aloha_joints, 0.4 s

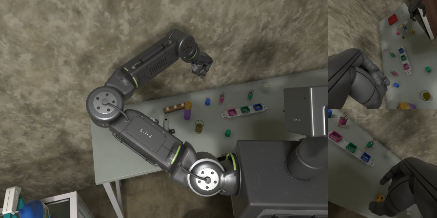R joints 99 72 -112 139 46 -64 73, 427 -223 1049, 0 0 -100, 100 9 0, 22, tips 12 15 104, 13 64 105, 5 37 62, -8 34 55, -18 33 50. L joints 132 62 -112 112 120 -61 -11, 459 185 1255, 0 0 -100, -54 84 0, 0, tips 17 -37 67, 14 -40 105, 5 -37 63, -8 -34 56, -18 -33 50. Torso joints 816. Base. Camera -223 310 1902, 63 1 -78, 2 -100 0
[2.305, 1.086, -1.948, 1.958, 2.088, -1.069, -0.184, 0.00, 0.017, -0.037, 0.067, 0.014, -0.040, 0.105, 0.005, -0.037, 0.063, -0.008, -0.034, 0.056, -0.018, -0.033, 0.050, 1.731, 1.264, -1.954, 2.420, 0.804, -1.120, 1.274, 0.28, 0.012, 0.015, 0.104, 0.013, 0.064, 0.105, 0.005, 0.037, 0.062, -0.008, 0.034, 0.055, -0.018, 0.033, 0.050, 0.816, 0.000, 0.000, 0.000]

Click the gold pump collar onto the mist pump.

[2.304, 1.084, -1.948, 1.957, 2.088, -1.069, -0.184, 0.00, 0.017, -0.037, 0.067, 0.014, -0.041, 0.106, 0.005, -0.037, 0.064, -0.008, -0.034, 0.056, -0.018, -0.033, 0.050, 1.654, 1.245, -1.978, 2.309, 0.722, -1.057, 1.312, 0.28, 0.012, 0.014, 0.105, 0.013, 0.064, 0.105, 0.005, 0.037, 0.062, -0.008, 0.034, 0.055, -0.017, 0.033, 0.050, 0.816, 0.000, 0.000, 0.000]
